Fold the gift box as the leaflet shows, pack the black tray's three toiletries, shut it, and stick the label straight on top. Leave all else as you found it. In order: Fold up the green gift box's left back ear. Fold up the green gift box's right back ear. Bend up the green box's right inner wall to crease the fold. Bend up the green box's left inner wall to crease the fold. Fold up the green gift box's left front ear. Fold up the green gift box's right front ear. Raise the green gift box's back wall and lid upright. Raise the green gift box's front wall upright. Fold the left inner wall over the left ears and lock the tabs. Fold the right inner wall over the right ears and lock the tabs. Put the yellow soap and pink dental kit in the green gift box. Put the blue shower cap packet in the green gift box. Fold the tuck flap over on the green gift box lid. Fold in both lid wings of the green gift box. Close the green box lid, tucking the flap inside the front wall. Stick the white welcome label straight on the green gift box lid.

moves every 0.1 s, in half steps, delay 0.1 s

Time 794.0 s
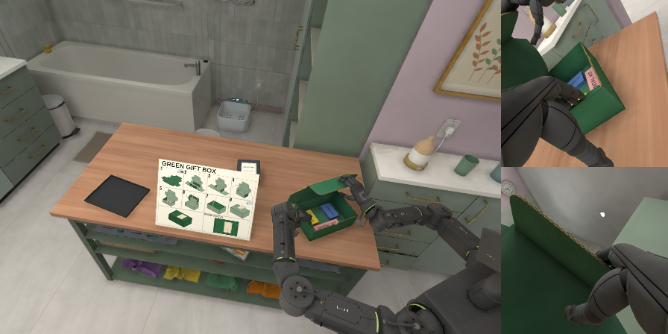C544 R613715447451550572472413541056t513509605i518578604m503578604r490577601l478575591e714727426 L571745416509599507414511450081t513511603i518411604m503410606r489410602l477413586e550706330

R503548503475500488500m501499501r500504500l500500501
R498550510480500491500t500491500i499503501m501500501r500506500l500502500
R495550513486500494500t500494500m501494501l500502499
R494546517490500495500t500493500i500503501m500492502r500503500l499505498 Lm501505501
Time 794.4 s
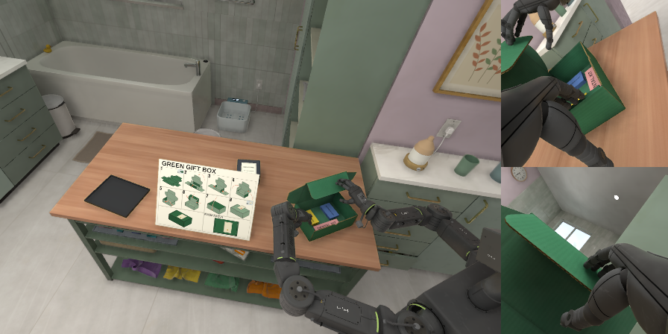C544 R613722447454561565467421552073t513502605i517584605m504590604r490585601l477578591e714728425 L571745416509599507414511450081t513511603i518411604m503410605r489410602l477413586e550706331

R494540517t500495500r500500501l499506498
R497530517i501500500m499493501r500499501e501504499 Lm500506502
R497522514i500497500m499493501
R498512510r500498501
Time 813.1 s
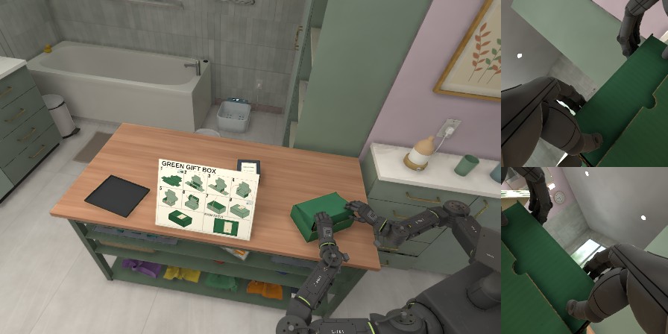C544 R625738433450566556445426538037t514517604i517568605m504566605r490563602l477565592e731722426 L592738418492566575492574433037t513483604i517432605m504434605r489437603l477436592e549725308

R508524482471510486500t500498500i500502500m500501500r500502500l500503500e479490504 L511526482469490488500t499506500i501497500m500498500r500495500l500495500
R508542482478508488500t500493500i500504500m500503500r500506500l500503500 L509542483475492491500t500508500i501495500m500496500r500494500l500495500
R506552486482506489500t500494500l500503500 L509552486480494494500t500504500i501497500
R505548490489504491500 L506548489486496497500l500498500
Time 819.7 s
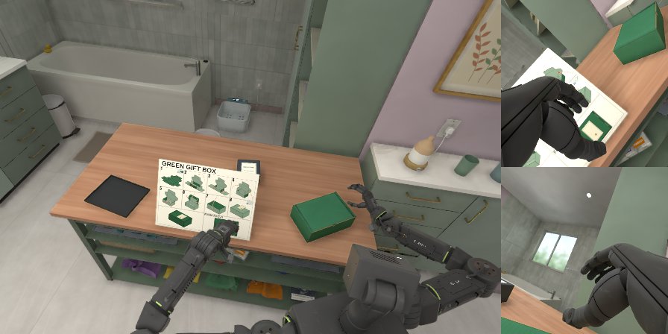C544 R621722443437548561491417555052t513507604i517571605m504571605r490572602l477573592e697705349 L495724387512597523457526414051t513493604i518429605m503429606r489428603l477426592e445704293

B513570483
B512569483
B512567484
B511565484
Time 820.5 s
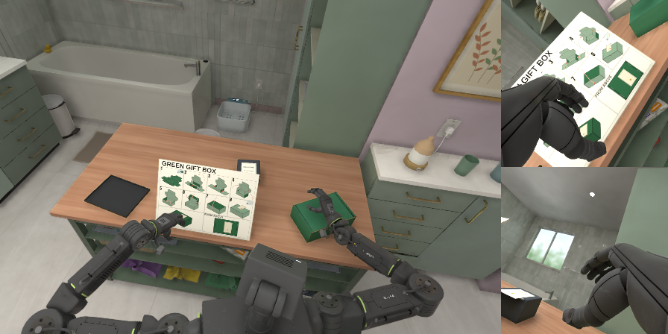C544 R576721435443548567497417556052t513507604i517571605m504571605r490572602l477573592e643705333 L446724391514597522448526418051t513493604i518429605m503429606r489428603l477426592e387704303

B508546488
B507542490
L503498497 B506537491
B505532492
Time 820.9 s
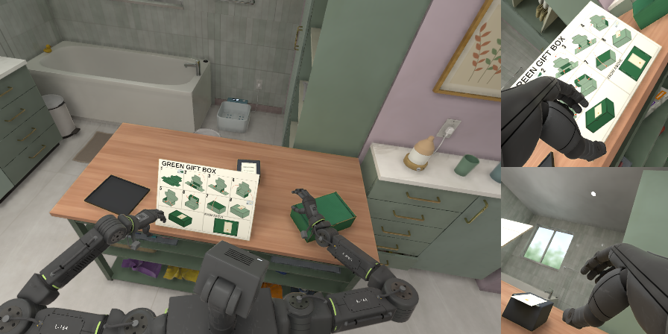C544 R560722433446548569499417556052t513507604i517571605m504571605r490572602l477573592e623705329 L428724394515597521445526420051t513493604i518429605m503429606r489428603l477426592e366704308

B505526494
B504521495
B503515496
B501509498
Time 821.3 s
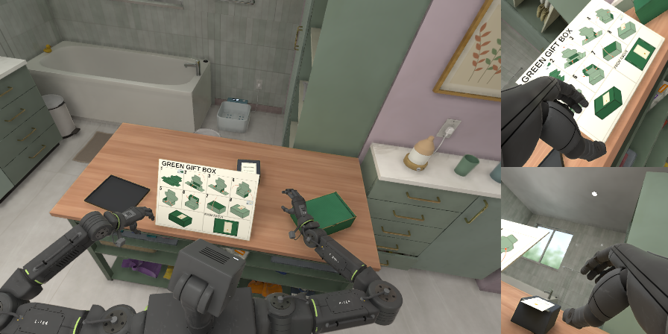C544 R550721432447548570500417556052t513507604i517571605m504571605r490572602l477573592e612705327 L418724396515597521444526421051t513493604i518429605m503429606r489428603l477426592e354704311

hold
hold
hold
hold
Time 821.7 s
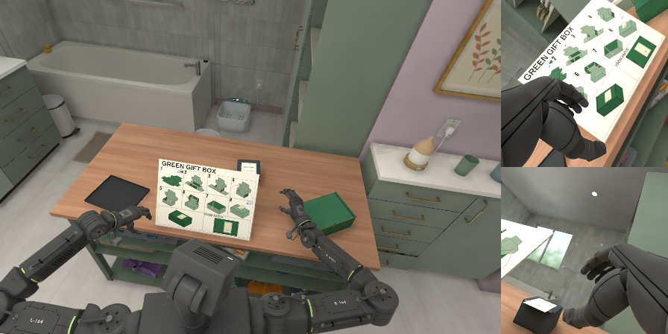C544 R549721432447548570500417556052t513507604i517571605m504571605r490572602l477573592e610705326 L416724396515597521444526422051t513493604i518429605m503429606r489428603l477426592e352704311

hold
hold
hold
hold
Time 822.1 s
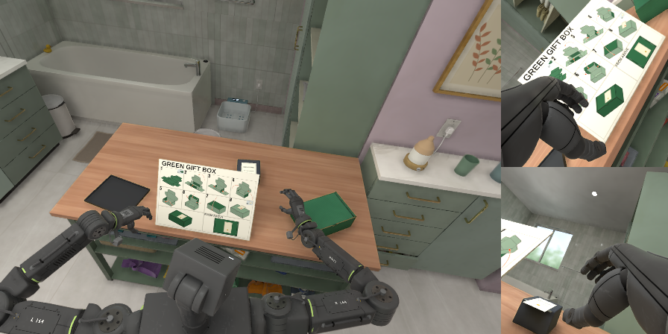C544 R549722432447548570500417556052t513507604i517571605m504571605r490572602l477573592e610705327 L416724396515597521444526422051t513493604i518429605m503429606r489428603l477426592e352704311

hold
Rt500498501i500503501m500501501r500499499
Rt500493501i501509501m500506501r500486496l500496501
Rt500487500i502514500m501512501r501469483l503476496
Rt500485499i502513499m501515500r502464463l506459478
Rt500489498i502509498m501513499r502476459l504465462
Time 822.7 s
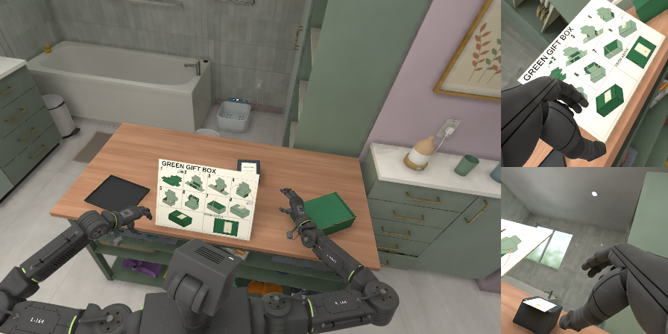C544 R549722432447548570500417556071t513498605i519583606m504580606r490550593l479559592e610705326 L416724396515597521444526422051t513493604i518429605m503429606r489428603l477426592e352704311

Rr501491473l502483465
Rl500498478
Rr500500498
R499498501t500506501i500497501m501497500r500501497l500501496
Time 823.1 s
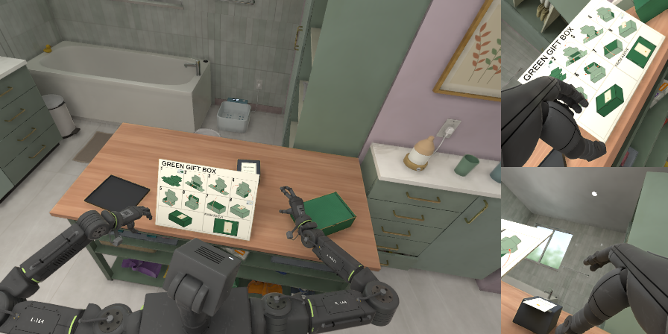C544 R549722432447548570500417556081t513490603i520589604m505590605r491533559l482532553e610705326 L416724396515597521444526422051t513493604i518429605m503429606r489428603l477426592e352704311

R492500518t500512501i500491501m501492500
R485502539501502499500t500516501i500488501m500488500
R474504563502504496500t500514500i500488500m500488500r500500499
R468504580502506496500t500513500i500490500m500488500
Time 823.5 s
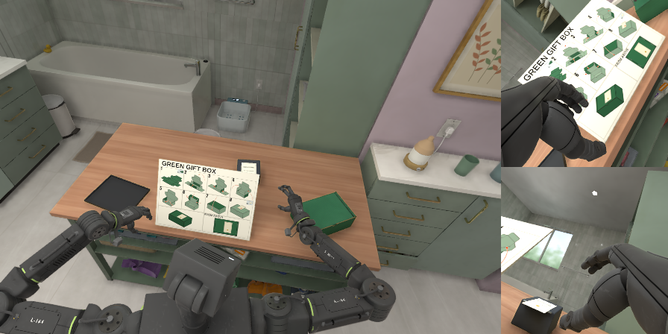C544 R547722437448548571500417556064t513503604i520579606m505580605r491534556l482533550e609706330 L416724396515597521444526422051t513493604i518429605m503429606r489428603l477426592e352704311

R463502589502506496500t500514500i500489500m500488500
R463504592502506496500t500516500i500489500m500488500
R464504591503508494500t500513500i500489500m500488500
R464504588503508494500t500509500i500488500m500488500e453520585
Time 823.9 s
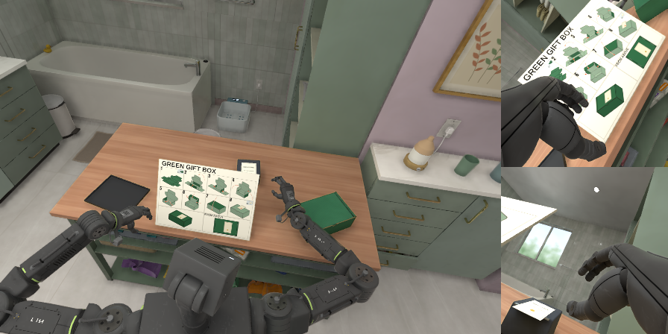C544 R541723453451549573499417555034t513519604i520566606m505566605r492534556l482533550e604713345 L416724396515597521444526422051t513493604i518429605m503429606r489428603l477426592e352704311

R471504574t500502500i500489500m500488500e457514571
R477500557503504497500t500502500i500494500m500494500e466508551
R489500532t500499500m500499500
R495498513t500505499i499497499m500498499r500500499l501500499
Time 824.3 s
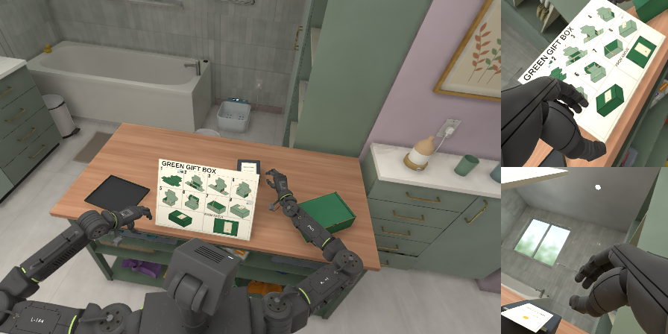C544 R536724467454549575499416554017t513525604i520555606m505554606r492534556l482533550e596716358 L416724397515597521444526422051t513493604i518429605m503429606r489428603l477426592e352704311

R500498500500502500500t500501500i500498500m500498500l501500500
R500498497t500503499i500497499m500497499
Rt500506498i500495499m500496499r500500498l500500499
Rt500499500i500501500m499500500r500500501l500500501
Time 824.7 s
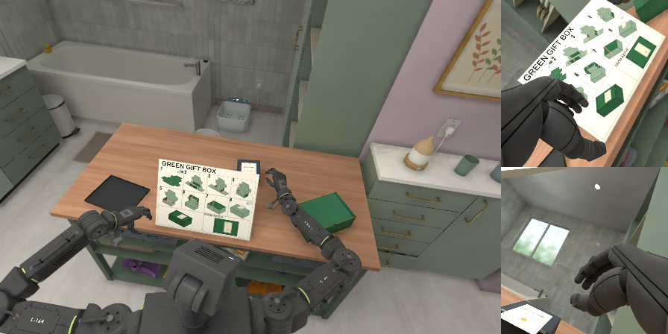C544 R535724468455549575500416554012t513527604i520552605m505552605r492534555l482533550e595716359 L416724396515597521444526422051t513493604i518429605m503429606r489428603l477426592e352704311

R500502500t500495501i500504501m500503501r500500501
R500516506i500505501m500504501r500500501l500500501
R500532511t500496501
R499550520
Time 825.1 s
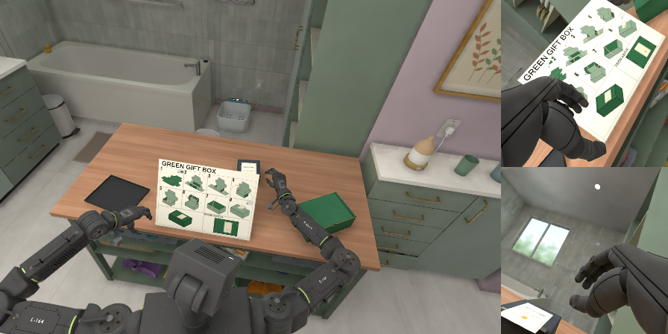C544 R535726468455549575499416554017t513524604i520554606m505554605r492534556l482533550e595717360 L416724396515597521444526422051t513493604i518429605m503429606r489428603l477426592e352704311

R496560523
R486560526
R474556527e462536530
R461552528500502500500
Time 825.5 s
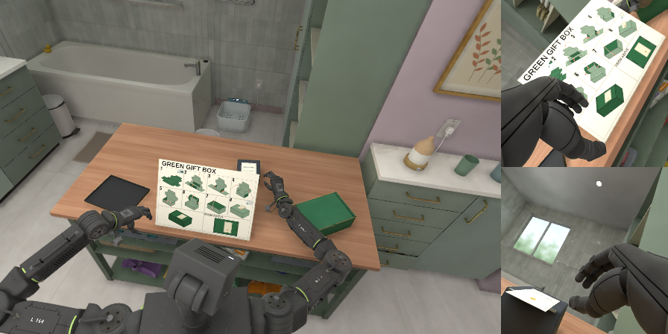C544 R534736473455549575499416554019t513523605i520555606m505555605r492534556l482533550e591725363 L416724396515597521444526422051t513493604i518429605m503429606r489428603l477426592e352704311

R454548527
R448542524
R446536518
R451524513
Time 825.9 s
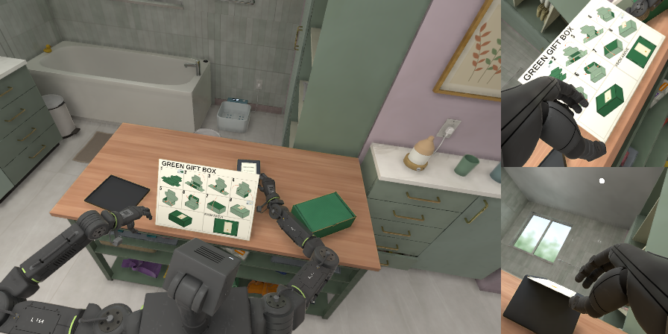C544 R525745478456549575500416554019t513523605i520555606m505555605r492534556l482533550e583730368 L416724396515597521444526422051t513493604i518429605m503429606r489428603l477426592e352704311

R460512510
R473504512
R481500515
R487498518
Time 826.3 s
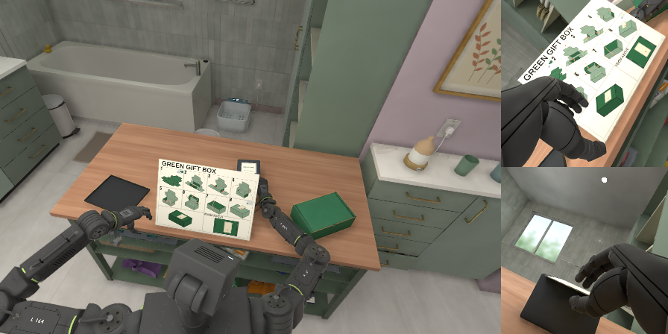C544 R518748481456549575500416554019t513523605i520555606m505555605r492534556l482533550e577733372 L416724396515597521444526422051t513493604i518429605m503429606r489428603l477426592e352704311

R489498518
R492498515
R494498511
hold
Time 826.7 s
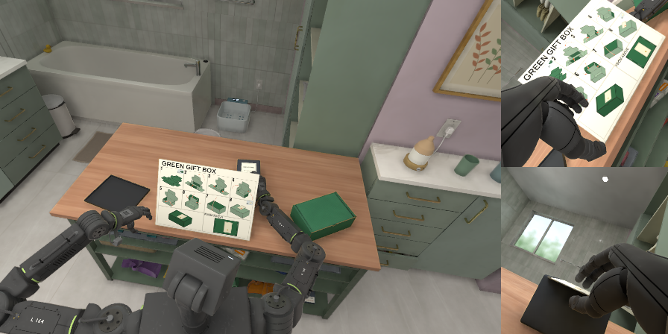C544 R516748484456549575500416554019t513523605i520555606m505555605r492534556l482533550e573734375 L416724396515597521444526422051t513493604i518429605m503429606r489428603l477426592e352704311

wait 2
Rt500504500i500496500m500497500
Rt500506500i500494500m500494500
Rt500506500i500494500
Rt500506500i500494500m500494500
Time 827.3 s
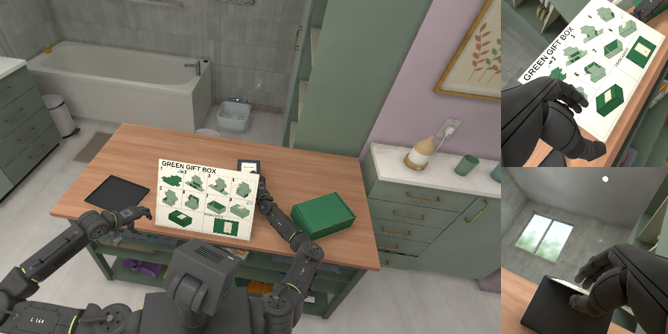C544 R516748485456549575500416554013t513526605i520552606m505552606r492534556l482533550e572734375 L416724396515597521444526422051t513493604i518429605m503429606r489428603l477426592e352704311

Rt500505500i500494500m500494500
Rt500505500i500493500m500494500
Rt500506499m500499499
Rt500505499i499498499m500496498
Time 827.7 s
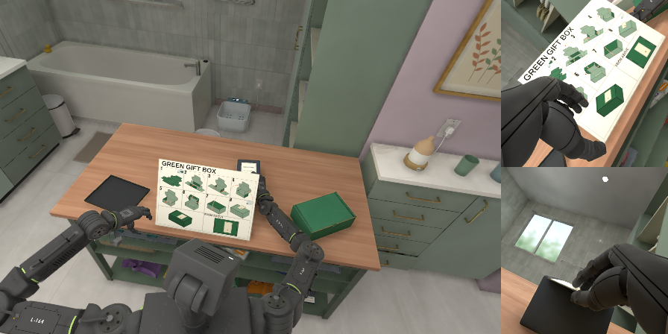C544 R516747485456549575500416554003t513530605i520545606m505548607r492534556l482533550e572734375 L416724396515597521444526422051t513493604i518429605m503429606r489428603l477426592e352704311

Rt500509497i499497498m499494497r500500499l500500499
Rt501510496i499496498m499492497r500500497l501500498
Rt501511496i499495498m499492496
Rt501511496m499491496l501500498
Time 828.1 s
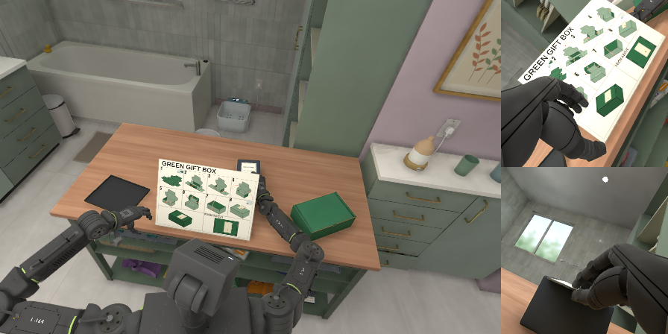C544 R516747485456548576500416554000t513533605i520543605m505548606r492534555l482533549e572734375 L416724396515597521444526422051t513493604i518429605m503429606r489428603l477426592e352704311

Ri498494498r500500498l501500498
Rr500500498
Rr500500498l500500498
Rt502510496r500500498l500500498
R501500499
R501492499r500500498l500500498
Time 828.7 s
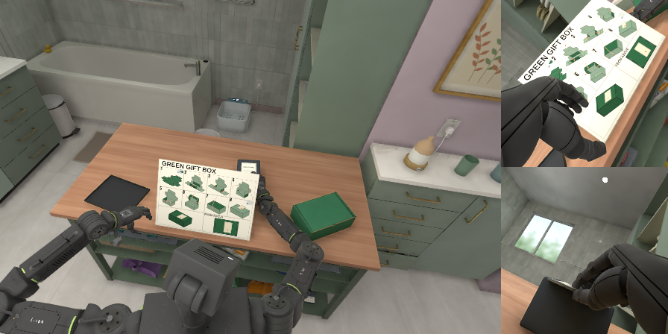C544 R516747485456548576500416554000t512534604i519543605m505548606r492534551l482533546e572734375 L416724396515597521444526422051t513493604i518429605m503429606r489428603l477426592e352704311

R503482500
R504464502e505476509
R507450504t501508497i499496497m501495497r500501498l500501499
R512440507t501507498i499496498m501498499
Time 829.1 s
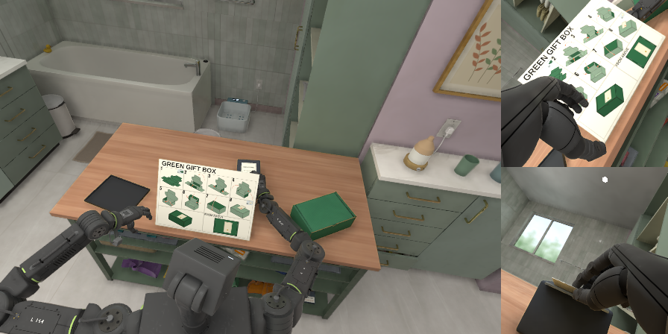C544 R516745485456549575500416554000t513534604i519543605m504544605r492533549l482533544e572732376 L416724397515597521444526422051t513493604i518429605m503429606r489428603l477426592e352704311

R517438512t500507498
R521440513t500505498r500501499l500501499
R528446512
R538454506
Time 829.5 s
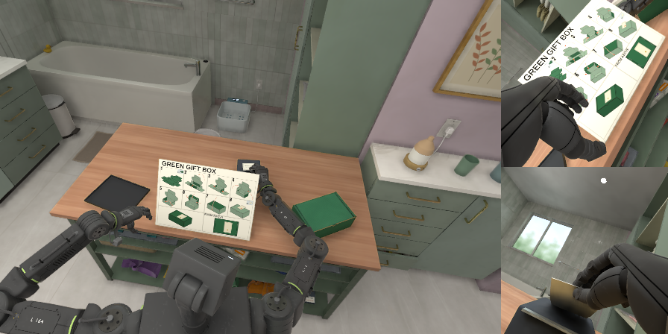C544 R519734488456549575500416554000t513534604i519543605m506545605r492534547l482534543e574726377 L416724396515597521444526422051t513493604i518429605m503429606r489428603l477426592e352704311

R545458499
R551464493
R554466491
R554470485
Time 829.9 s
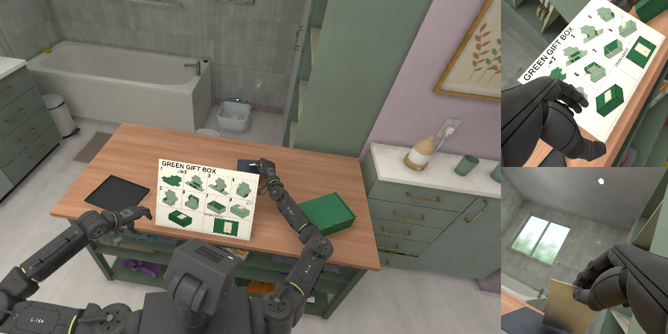C544 R526726488456549575500416554000t513534604i519543605m506545605r492535547l482535543e577723376 L416724396515597521444526422051t513493604i518429605m503429606r489428603l477426592e352704311

R553472481
R554474479
R550474472
R538476450
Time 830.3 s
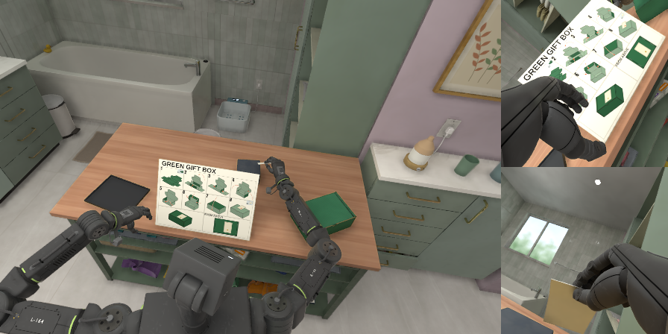C544 R536722486456549575500416554000t513534604i519543605m506545605r492535547l482535543e583722371 L416724396515597521444526422051t513493604i518429605m503429606r489428603l477426592e352704311

R525482424501504499500
R517490402500506500500
R515494396500506500500t500508498i499495498r499501500
R513496406499504501500t500509497m499497498
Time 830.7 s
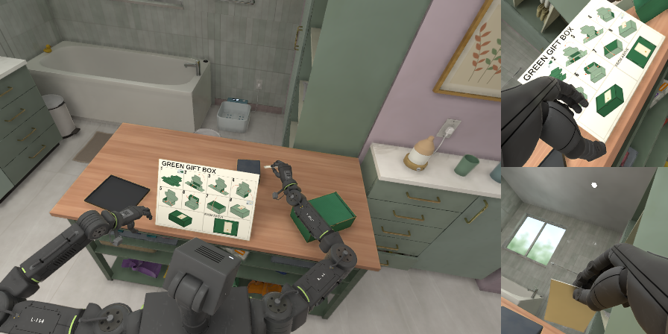C544 R542718474458548577501416554000t513534604i519543605m506545605r492535547l482535543e594715362 L416724396515597521444526422051t513493604i518429605m503429606r489428603l477426592e352704311

R510496425499504501500i499494498
R504496452m500496498
hold
Rt500507498i499495498m500497499
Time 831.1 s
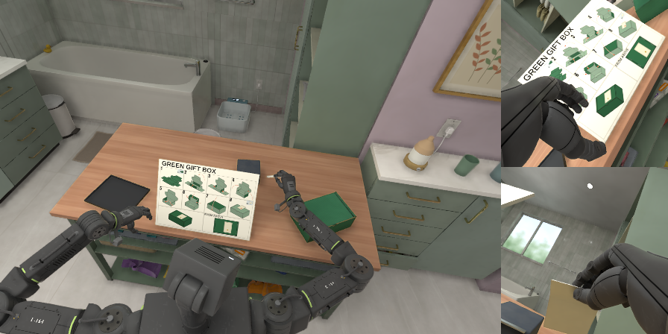C544 R544718460460548578503416554000t512535604i520543605m505545605r491536547l482535543e601711351 L416724396515597521444526422051t513493604i518429605m503429606r489428603l477426592e352704311

Rt500505498i499496498
hold
Rt500506498
Rm500498499 B500496500
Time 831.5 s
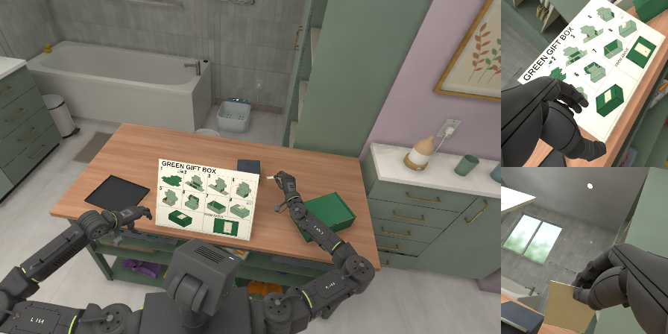C544 R544718460460549578503416554000t512534604i520542605m505545605r491536547l482535543e602711350 L416724396515597521444526422051t513493604i518429605m503429606r489428603l477426592e352704311

B499488500
B498479500
B497471500
B496463500
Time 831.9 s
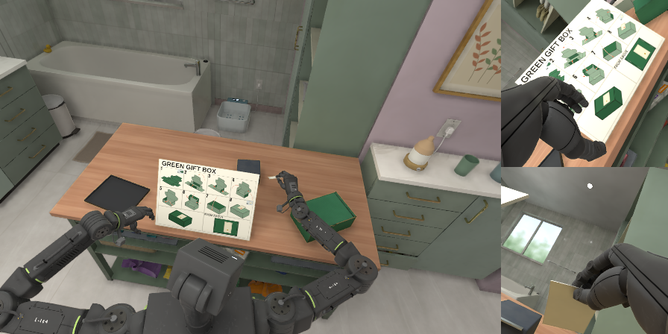C544 R548717460460549577503416554000t512534604i520542605m505545605r491536547l482535543e606711350 L420724397516597521444526422051t513493604i518429605m503429606r489428603l477426592e357704311

B495456500
B495449499
B494444499
B494439500
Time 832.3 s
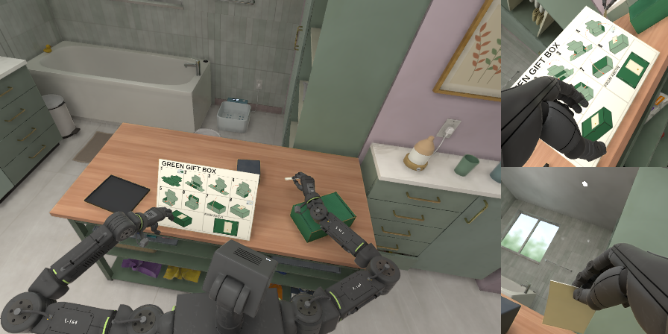C544 R567717459460549578503416554000t512534604i520542605m505545605r491536547l482535543e625711350 L440724397516597521444526422051t513493604i518429605m503429606r489428603l477426592e376704312

B493436500
B493433499
B493431499
B493431500
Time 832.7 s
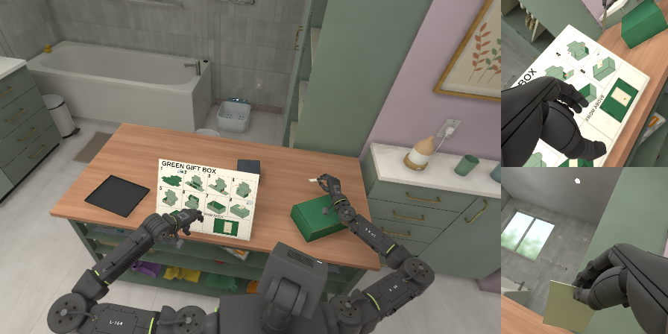C544 R596718460460549578503416554000t512534604i520542605m505545605r491536547l482535543e653711350 L468724397515597521443526422051t513493604i518429605m503429606r489428603l477426592e404704312

B493431500
B493433499
B493435499
B494439499
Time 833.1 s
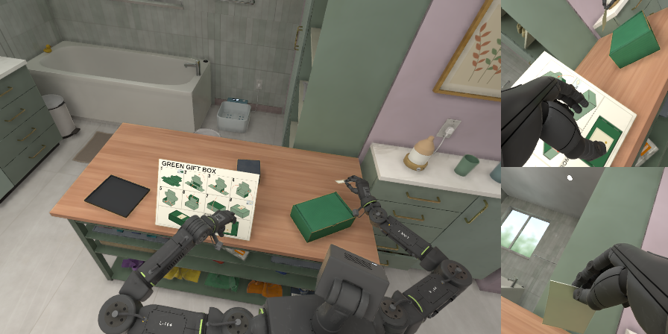C544 R627718460460549578503416554000t512534604i520542605m505545605r491536547l482535543e684711350 L499724397515597521443526422051t513493604i518429605m503429606r489428603l477426592e434704312

B494444500
B495450500
B495456500
B496463500
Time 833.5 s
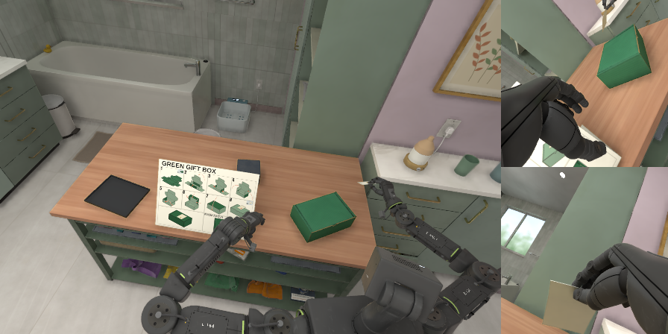C544 R652718459460549578503416554000t512534604i520542605m505545605r491536547l482535543e709711350 L524724397515597521443526422051t513493604i518429605m503429606r489428603l477426592e459704312

B497470500
B498478499
B499487499
hold
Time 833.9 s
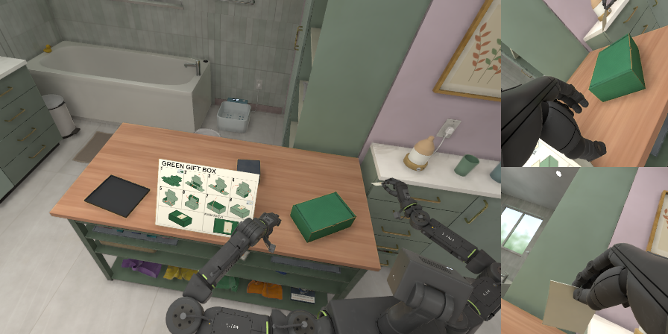C544 R666718459460549578503416554000t512534604i520542605m505545605r491536547l482535543e723711350 L538724397515597521443526422051t513493604i518429605m503429606r489428603l477426592e473704312

hold
hold
hold
hold
